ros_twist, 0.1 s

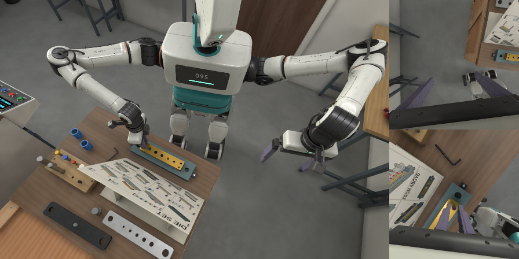R 347 -217 68, 0 0 -100, -99 -16 0, 22. L 407 330 298, 0 0 -100, 0 -100 0, 128. Base. Camera 678 58 910, -47 -6 -88, -19 98 4

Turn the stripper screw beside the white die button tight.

right_twist: {linear: {x: 0.000, y: 0.000, z: 0.000}, angular: {x: 0.00, y: 0.00, z: 2.01}}
right_gripper: {position: 0.022}
left_twist: {linear: {x: 0.000, y: 0.000, z: 0.000}, angular: {x: 0.00, y: 0.00, z: 0.00}}
left_gripper: {position: 0.128}
cmd_vel: {linear: {x: 0.000, y: 0.000}, angular: {z: 0.00}}
